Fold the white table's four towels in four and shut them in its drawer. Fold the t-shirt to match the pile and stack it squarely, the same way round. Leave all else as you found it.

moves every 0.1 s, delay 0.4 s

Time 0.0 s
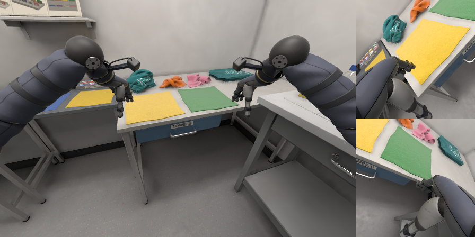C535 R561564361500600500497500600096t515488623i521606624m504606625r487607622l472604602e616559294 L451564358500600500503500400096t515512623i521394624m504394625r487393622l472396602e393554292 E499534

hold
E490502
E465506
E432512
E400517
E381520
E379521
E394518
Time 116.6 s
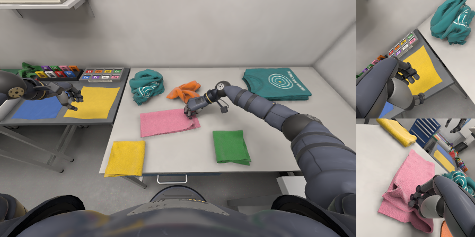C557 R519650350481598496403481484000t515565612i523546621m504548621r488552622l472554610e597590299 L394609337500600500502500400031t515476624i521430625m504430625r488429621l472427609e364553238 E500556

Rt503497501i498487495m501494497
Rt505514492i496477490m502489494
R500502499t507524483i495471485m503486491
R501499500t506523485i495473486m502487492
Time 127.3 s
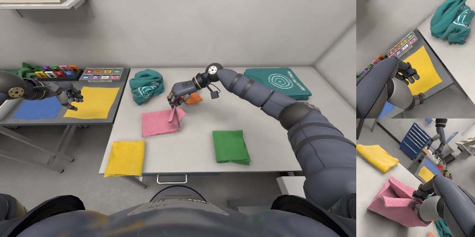C557 R498622348471596495406471484000t515548620i521562627m504560627r488551622l473553609e592583305 L394609337500600500502500400031t515476624i521430625m504430625r488429621l472427609e364553238 E500556

R474507495501500496500
R475510495501500496500
R477512496501500497500
R479516497501500497500
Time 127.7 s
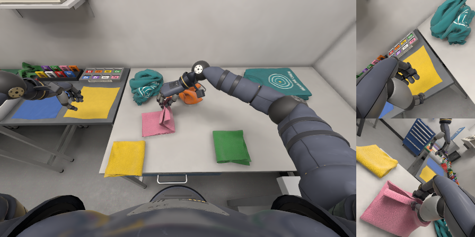C557 R486622346477597495404476483000t515548620i521562627m504560627r488551622l473553609e584581310 L394609337500600500502500400031t515476624i521430625m504430625r488429621l472427609e364553238 E500556

R481520497501500497500
R483521497501500497500
R484521497501500496500
R485522497501500496500
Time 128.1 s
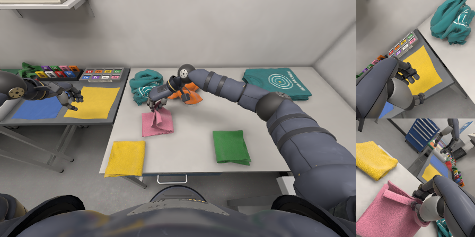C557 R475626344482598497403482483000t515548620i521561627m504560627r488551622l473553609e574581312 L394609337500600500502500400031t515476624i521430625m504430625r488429621l472427609e365553238 E500556

R487522497501500497500e482504500
R491519498500500498500
R495512499500500499500
R498507499
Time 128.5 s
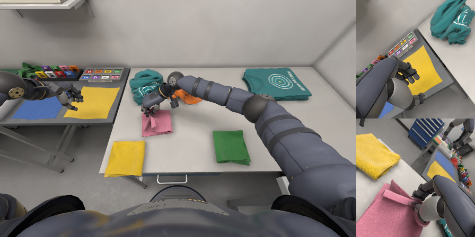C557 R467636343488599498402487482000t515548620i521561627m504560627r488551622l473553609e565583312 L394609337500600500502500400031t515476624i521430625m504430625r488429621l472427609e364553238 E500556

hold
hold
hold
hold
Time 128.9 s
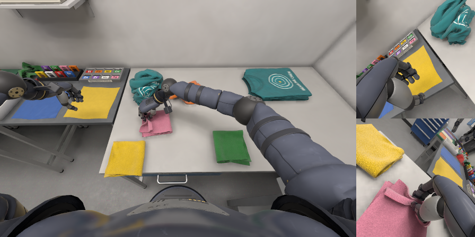C557 R463644342491600498402491482000t515547620i521561627m504560627r488551622l473553609e559585312 L394609337500600500502500400031t515476624i521430625m504430625r488429621l472427609e365553238 E500556

R500499498501500498500
R500499497501500497500
R500498496501500497500
R499499496500500496500t505530481
R499499497500500495500t504522489i499477491m501488494r500501500l499501501
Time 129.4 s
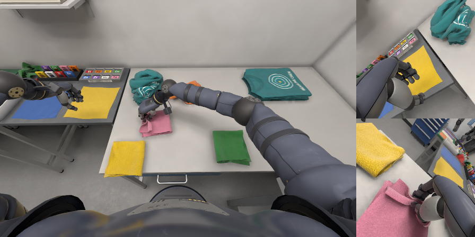C557 R463644342491600498402491482000t515548620i521561627m504560627r488551622l473553609e558586312 L394609337500600500502500400031t515476624i521430625m504430625r488429621l472427609e365553238 E500556

R499498499501500495500t501502499i499489496m500495497r500506500l499506501
R499498500501500496500t499488503i498499498m500501498r500508499l499509500
R499498499501500496500t498487503m500500498r500508500l500506499
R499497500501500495500t499477503i498507499m500509499r500512500l500508500
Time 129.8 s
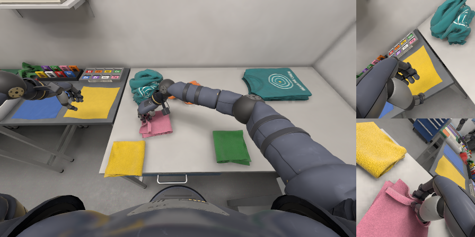C557 R463644340496600499402496482000t515547620i521561627m504559627r488551622l473553609e557584312 L394609337500600500502500400031t515476624i521430625m504430625r488429621l472427609e364553238 E500556

R498496500501500495500t500486502i499504500m500504500r500506500l501505500
R497496500500500497500t500487500i500511500m500511500r500510500l500511501
R497497499500499498500r500508500l500511500
R498498500t500497499
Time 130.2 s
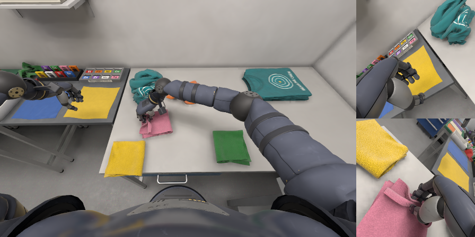C557 R463643340503600501402503482007t515538623i521560625m504560625r488558621l472561609e555581313 L394609337500600500502500400031t515476624i521430625m504430625r488429621l472427609e365553238 E500556

Rt500499500
hold
hold
hold
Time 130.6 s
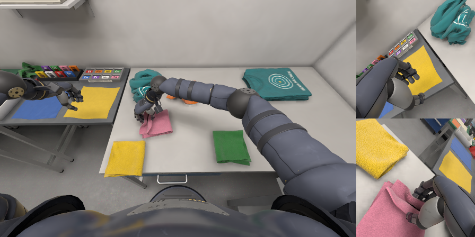C557 R462642340508600501402508482034t515522624i520570625m504570625r488570622l472571610e552579314 L394609337500600500502500400031t515476624i521430625m504430625r488429621l472427609e365553238 E500556

hold
hold
hold
R498489500500502502500
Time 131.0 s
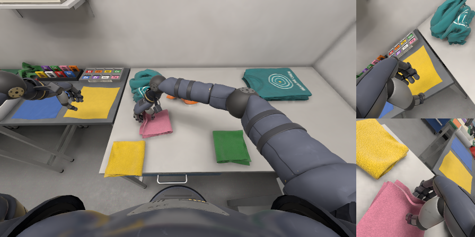C557 R462641340509600502402509482037t515521624i521572625m504572625r488573622l472575609e551578314 L394609337500600500502500400031t515476624i521430625m504430625r488429621l472427609e365553238 E500556

R496478500500505503500
R502470500500509504500e517484506
R511468500499513504500
R521471500499515504500
R527476500500515504500t500501500i500502500l501499500
R532481502500514503500i500500501
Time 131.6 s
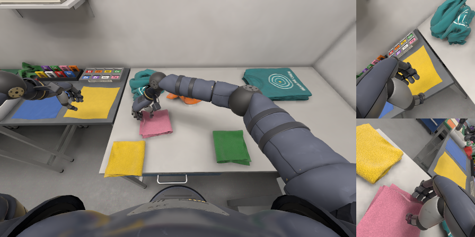C557 R461633340505600501401505489037t515521624i521572625m504572625r488573622l472575609e555575315 L394609337500600500502500400031t515476624i521430625m504430625r488429621l472427609e365553238 E500556

R535485504500513502500i500501500
R539487507500513501500t500505499i500498500m500499500e539488493
R542488510500513501500t500501500i500499500m500501500r500499500e538488491
R546489512500513501500t500504499i500498500m500499500e540491487
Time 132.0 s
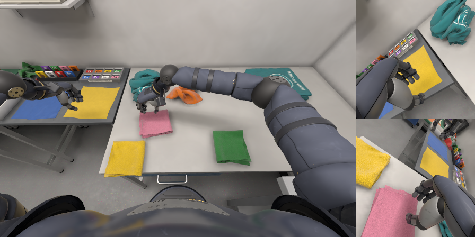C557 R470623340500600501400500509037t515521624i521573625m504572625r488573622l472575609e568570316 L394609337500600500502500400031t515476624i521430625m504430625r488429621l472427609e364553238 E500556

R549490513500513501500t500498500l500499500e540493484
R550492514500513501500t500503500e538494482
R549494515500513501500t500498500i501500500m500501500
R547495516500513501500t500503500i500498500m500499500
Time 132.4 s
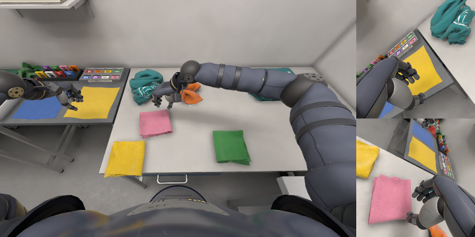C557 R488618344497600501404497529034t515524624i521572625m504572625r488572622l473575609e585565313 L394609337500600500502500400031t515476624i521430625m504430625r488429621l472427609e365553238 E500556

R546497516500512500500t500498500i500500501
R545500516500511500500m500499500
R543502516501511501500i500501500
R542503517501511501500e518497484
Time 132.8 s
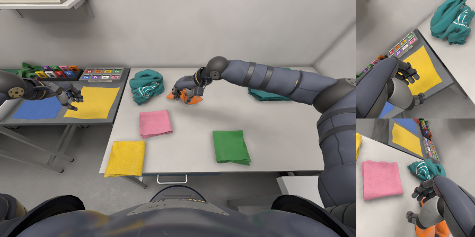C557 R511614352495600502413495550032t515524624i521571625m504572625r488572622l473574609e606563304 L394609337500600500502500400031t515476624i521430625m504430625r488429621l472427609e364553238 E500556

R541504519501510500500
R541506521501510500500
R540509521501510501500
R540510522501510501500
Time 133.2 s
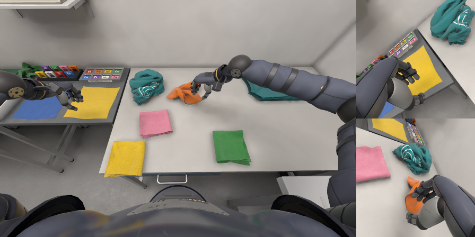C557 R531614360495600504423493564033t515523624i521571626m504571625r488572622l473574609e616562296 L394609337500600500502500400031t515476624i521430625m504430625r488429621l472427609e364553238 E500556

R539511522500510500500
R531510518500508500500
R520508512501506500500
R510503506
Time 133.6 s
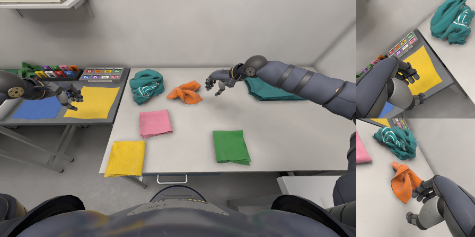C557 R546617368494600506432492573033t515523624i521571625m504571625r488572622l473574609e620563291 L394609337500600500502500400031t515476624i521430625m504430625r488429621l472427609e365553238 E500556

R503500502
hold
hold
R489503504e494499507
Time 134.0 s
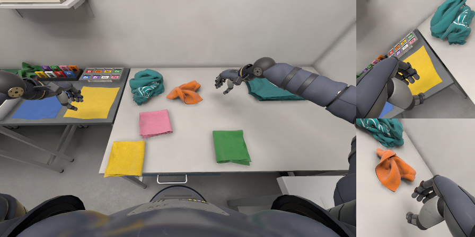C557 R558621375495600507441491580033t515523624i521571625m504571625r488572622l473574609e621564289 L394609337500600500502500400031t515476624i521430625m504430625r488429621l472427609e364553238 E500556

R477506508500499500500e486499516
R467511511
R463516513501499500500
R464521512
R469523511501499501500
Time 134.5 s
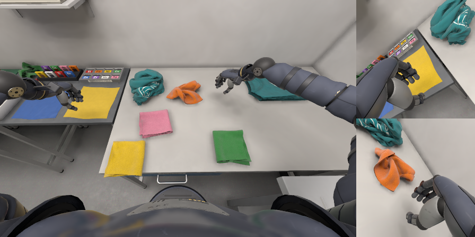C557 R556622376495600507441491580033t515523624i521571625m504571625r488572622l473574609e620565291 L394609337500600500502500400031t515476624i521430625m504430625r488429621l472427609e364553238 E500556

R474526509
R479528508501499500500
R484531507501499500500
R489533505
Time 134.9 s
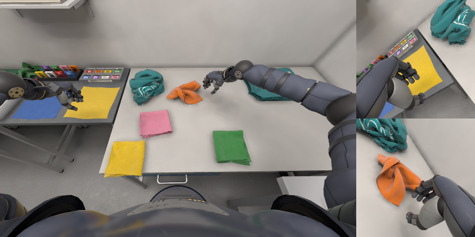C557 R542628381495600507440491579033t515523624i521571625m504571625r488572622l473574609e610568299 L394609337500600500502500400031t515476624i521430625m504430625r488429621l472427609e365553238 E500556

R493528503
R497521502e490508503
R499511501
hold
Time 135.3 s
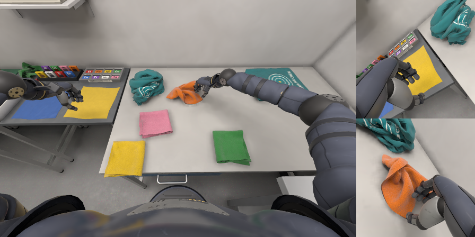C557 R532641385494600508438490578033t515523624i521571625m504571625r488572622l473574609e600575304 L394609337500600500502500400031t515476624i521430625m504430625r488429621l472427609e365553238 E500556

Rt500500501
hold
Rt500502501i500497500m500498500r500497500l500497500
Rt501512498i500493499m500497500r500493500l500494500
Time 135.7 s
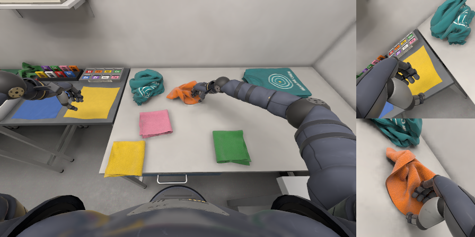C557 R529650386494599508438490578033t515523624i521571625m504571625r488572622l473574609e596579305 L394609337500600500502500400031t515476624i521430625m504430625r488429621l472427609e364553238 E500556

R501502499501500501500t502526492i500486496m500493498l500493500
Rt504538483i499479493m500489496r500494500l500494500
R500501500502500502500t504532483i499481493m500488496r500496500l500495500
R500499500502500502500t503523488i499485495r500496500
R501499499502500502500i500483494m500493498r500497500l500497500
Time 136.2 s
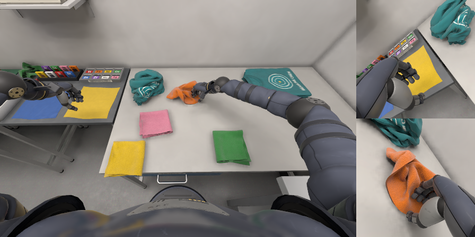C557 R529650386494599509438489578024t515529624i521567625m504569625r488567622l473570609e596579305 L394609337500600500502500400031t515476624i521430625m504430625r488429621l472427609e365553238 E500556

R501500499503500502500t504524487i500482494m501492498r500497500l500497500
R501501500503500502500t504525486i500480493m501491498r500496500l500496500
R500500500503500502500t504526485i499479492m501491497r500496500l500496500
R500500499503500502500t504527484i499478491m500490497r500496500l500496500
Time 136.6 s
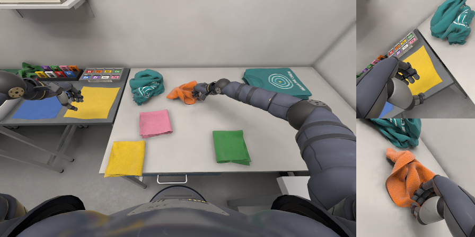C557 R529650386491599511439486578000t516545619i520560623m504560622r488562622l473564609e597580304 L394609337500600500502500400031t515476624i521430625m504430625r488429621l472427609e364553238 E500556

R500500499503500503500t504528483m500490496r500497500l500497500
R501500499503500503500i495478491r500497500l500497500
Rt504528484i491484494m501489496r500497500
Ri491485493l500498500
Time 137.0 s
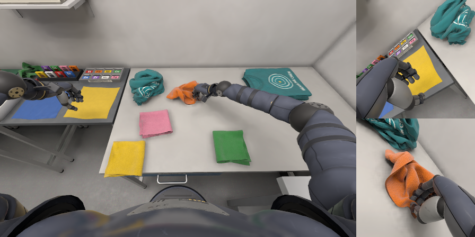C557 R529650386488598516439480577000t517545620i522560624m505558624r488557622l472559609e599582303 L394609337500600500502500400031t515476624i521430625m504430625r488429621l472427609e364553238 E500556

Rt505528483i491483492m501488495r500498500l500498500
Rt505529482i491482492m500487495r500498500l500497500
Ri492481491
Rm500486494r500498500
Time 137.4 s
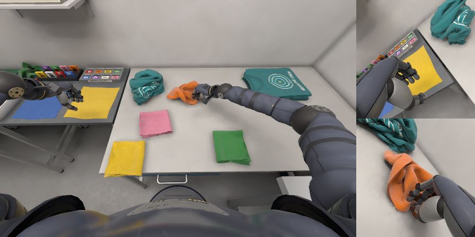C557 R530650386485597519440476576000t516547620i528554624m504558624r488554622l472556609e600583301 L394609337500600500502500400031t515476624i521430625m504430625r488429621l472427609e364553238 E500556

Rt506530481i492480490l500499500
Ri497478489
hold
Rt508530481
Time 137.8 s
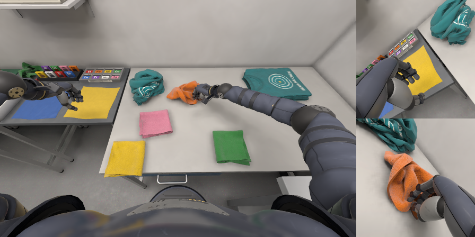C557 R530650386485597519440476576000t514548620i524555625m504558625r488552622l472553609e600583301 L394609337500600500502500400031t515476624i521430625m504430625r488429621l472427609e365553238 E500556

R500499500 L501500500t500502500i500499500m500498500r500499500l500499500
R500492500 L504500501500500499500
R500483500500501500500 L508500503500500497500t500504500i500497500m500496500r500496500l500497500
R500474500500502500500 L512499504500500495500
R500468500500502500500m502485493 L515499505500500495500t500504500i500496500m500496500r500496500l501496500
R500465500501503500500 L517500506501500494500
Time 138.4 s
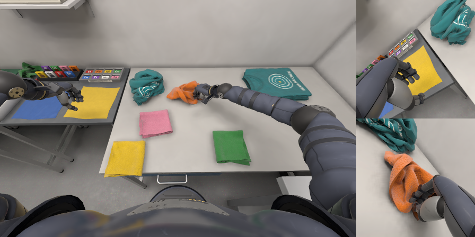C557 R530650386485597518440476576000t512548620i522555625m503558626r488551622l472552609e600583301 L394609337501600500502500400032t515477624i521429625m504429625r488429621l472427609e364553238 E500556

R500465500501503500500m501485493 L518500506501500492500t500503500i500497500m500497500r500497500l500497500
R500465501501504501500 L518500506502500491500
R498464501501504501500e506487500 L519500506503501491500t500503500i500498500m500498500r500498500l500498500
R498466500501504501500i497477489r500499500e504486502 L520500506502501491500t500502500
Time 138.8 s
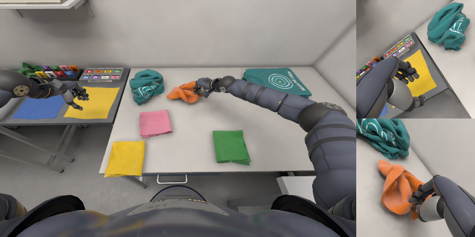C557 R530638386486597519442476578000t512548620i522555625m504558626r488551622l472552609e603579301 L400609339507600500502500400040t515481624i521426625m504425625r488425621l472423609e365554240 E500556

R498465501502504501500e503487502 L520500506502500491500t500502500i500498500m500498500r500498500l500498500
R498465502502505501500l500499500e502488502 L520501506502500491500m500499500
R498465502501505501500t509531481 L521501506502500491500t500502500i500498500m500498500r500498500l500498500
R498465501501504501500 L522500507503500491500
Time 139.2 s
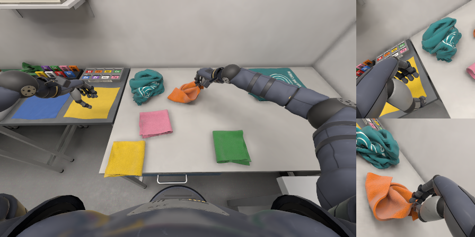C557 R529622386486596522447474581000t511548620i522555625m503558626r488551622l472552609e606574301 L409609342520598503501503400045t515483624i521423625m504423625r488422621l472420609e365556243 E500556

R498466500501504501500 L523500507503501491500t500502500i500498500m500498500r500498500l500498500
R499466500502504501500m502484493 L524500506503501491500
R500465500502504501500 L524501506503501491500t500502500i500498500m500498500r500498500l500498500
R501465498502505500500m502484492r500499500 L525501506504501491500
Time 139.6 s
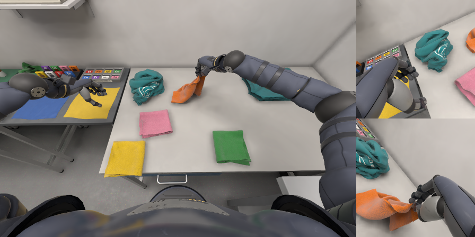C557 R528607387486596525454471584000t512547620i523555625m503558626r488550622l472552609e607569301 L418609345534594506502506400049t515485624i521421625m504421625r488420621l472418609e365558246 E500556

R502464497503505501500i496477488e503485500 L525501507505501491500t500503500i500498500m500498500r500498500l500498500
R503465496503504501500e504484499 L527500506505502491500r500498500
R505465495503504501500e503486499 L528500506505502491500t501503500i500498500m500498500r500497500l500498500
R505465494503505501500e504487498 L529501506504501491500i500498500r500498500
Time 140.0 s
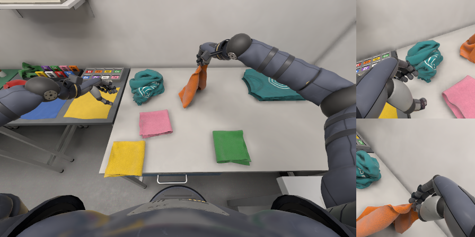C557 R528592387486595529460468586000t512548621i523555625m503558627r488550622l472551609e608564302 L429609348546588510501511401053t515487624i521419625m504419625r488419621l472416609e366561250 E500556

R506465494503505501500 L530501506504501491500t500502500i500497500m500498500r500498500l500498500
R506466494503505501500 L530501506505502491500i500498500
R506467493503504501500 L530501507505502491500m500498500r500499500
R507469492503503501500 L530501507505502490500t500501500r500499500
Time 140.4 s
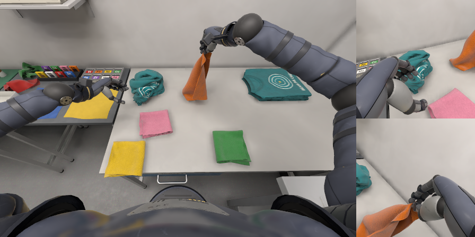C557 R530576385487593534466463587000t512548621i523555625m503558627r488549622l472551609e609558302 L442609352558580515501518402058t515490624i521417625m504417625r487416621l472414609e368565254 E500556

R509470492503502501500 L531501507505502490500
R511471491504501501500 L531502507504502490500
R513473489504501501500e512489489 L532501508504503489500
R516473488503500501500t509531480 L532501508504503489500
